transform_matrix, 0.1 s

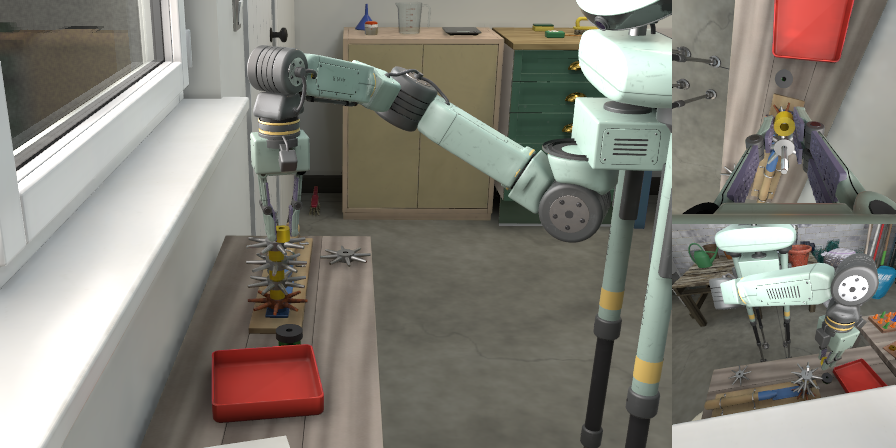R 721 214 196, 0 -1 -100, 95 32 0, 23. Base. Camera 521 1411 644, 9 -93 -35, -100 -9 0
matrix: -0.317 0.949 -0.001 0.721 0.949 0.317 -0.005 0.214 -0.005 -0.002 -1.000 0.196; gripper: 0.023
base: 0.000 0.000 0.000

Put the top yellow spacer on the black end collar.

matrix: -0.317 0.949 -0.001 0.712 0.949 0.317 -0.001 0.240 -0.001 -0.002 -1.000 0.149; gripper: 0.018
